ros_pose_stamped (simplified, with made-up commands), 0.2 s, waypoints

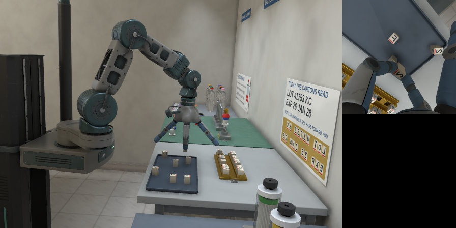R 473 107 82, 0 0 -100, -5 100 0, 17, tips 0 -17 158, 118 0 143, 0 18 158, -121 0 141. Base. Camera 570 -1082 437, -13 97 -19, 99 14 5
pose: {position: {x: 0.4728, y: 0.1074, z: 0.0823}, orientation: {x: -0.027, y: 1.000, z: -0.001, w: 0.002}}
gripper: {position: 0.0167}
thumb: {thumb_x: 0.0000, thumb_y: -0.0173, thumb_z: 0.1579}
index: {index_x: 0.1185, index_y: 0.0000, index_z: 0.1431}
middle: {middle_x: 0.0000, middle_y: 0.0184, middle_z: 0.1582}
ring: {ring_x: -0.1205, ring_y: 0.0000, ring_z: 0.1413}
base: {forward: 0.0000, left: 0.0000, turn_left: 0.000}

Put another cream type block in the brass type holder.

pose: {position: {x: 0.5178, y: 0.0969, z: 0.0812}, orientation: {x: 0.194, y: 0.981, z: -0.002, w: 0.002}}
gripper: {position: 0.0018}
thumb: {thumb_x: 0.0000, thumb_y: -0.0150, thumb_z: 0.1568}
index: {index_x: 0.1189, index_y: 0.0000, index_z: 0.1417}
middle: {middle_x: 0.0000, middle_y: 0.0147, middle_z: 0.1562}
ring: {ring_x: -0.1205, ring_y: 0.0000, ring_z: 0.1416}
